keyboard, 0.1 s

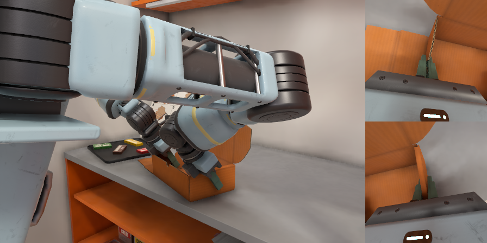R 91 328 757, 50 81 30, 51 0 -86, 9. L -28 337 947, 49 83 28, 50 0 -87, 3. Base. Camera 361, 0 20 98, 100 1 0

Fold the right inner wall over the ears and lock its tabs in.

R> f5 x8 L> x3
